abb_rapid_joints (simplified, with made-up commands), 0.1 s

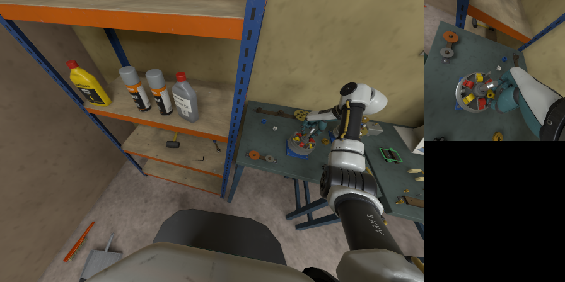R joints 51 24 64 45 -103 -57, 576 -369 99, -10 -10 -99, 57 81 -14, 12, tips 15 28 124, 15 66 126, 6 43 74, -10 40 66, -21 40 60. Torso joints 360. Base. Head 9 51. Camera 81 7 604, 60 10 -79, 15 -99 -1
MoveAbsJ [51.5,24.4,64.4,44.6,-102.7,-56.5], v10, fine, tool0;
g_MoveTo 11.5;
Set_thumb [14.9,28.1,124.0];
Set_index [14.9,66.0,125.6];
Set_middle [6.3,43.2,74.1];
Set_ring [-9.8,40.5,65.8];
Set_little [-21.2,39.6,59.6];
Set_torso [359.9];
Set_base [0.0,0.0,0.0];
Set_head [8.8,50.7];

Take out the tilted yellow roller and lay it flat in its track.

MoveAbsJ [52.3,23.9,62.7,44.5,-103.1,-59.1], v80, fine, tool0;
g_MoveTo 11.3;
Set_thumb [13.8,27.8,123.9];
Set_index [14.8,66.2,125.6];
Set_middle [6.1,44.0,73.5];
Set_ring [-9.8,40.5,65.7];
Set_little [-21.8,39.4,59.0];
